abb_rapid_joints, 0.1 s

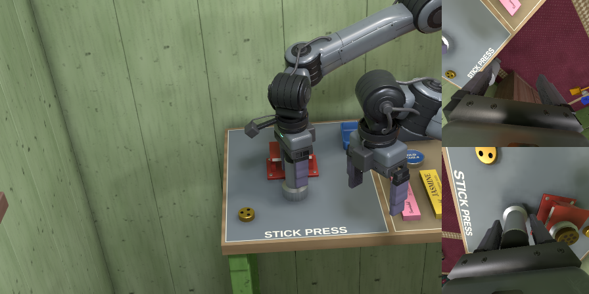R joints 45 -5 -21 35 -47 -74 -136, 596 -73 60, 0 0 -100, 35 -94 0, 59. L joints 15 8 -30 101 36 -114 30, 459 136 159, 0 0 -100, -57 82 0, 94. Torso joints 786. Base. Camera 643 1050 916, 8 -82 -57, -99 -2 -10
T_ROB_R: MoveAbsJ [45.1,-4.5,-20.6,35.2,-47.3,-74.4,-136.1], vmax, fine, tool0;
T_ROB_R: g_MoveTo 59.4;
T_ROB_L: MoveAbsJ [14.7,7.6,-30.2,101.1,35.7,-114.3,30.0], vmax, fine, tool0;
T_ROB_L: g_MoveTo 94.0;
Set_torso [786.0];
Set_base [0.0,0.0,0.0];

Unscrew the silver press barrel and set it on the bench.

T_ROB_R: MoveAbsJ [45.1,-4.5,-20.6,35.1,-47.3,-74.4,-136.1], vmax, fine, tool0;
T_ROB_R: g_MoveTo 63.7;
Set_base [-0.1,0.0,0.0];
